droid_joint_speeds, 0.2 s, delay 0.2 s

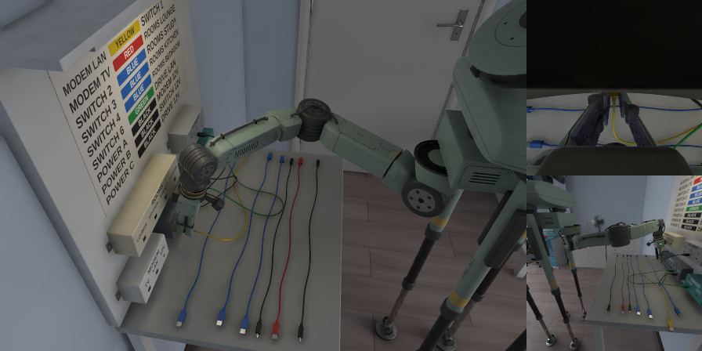R joints 32 101 -88 83 89 -84 53, 853 107 85, 25 0 -97, 0 -100 0, 14. Torso joints 606. Base. Camera 530 758 894, 12 -74 -67, -99 -16 0

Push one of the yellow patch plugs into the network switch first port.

[-0.01, -0.01, -0.01, -0.03, -0.01, 0.00, -0.01, 1.00, 0.000, 0.000, 0.000, 0.00]
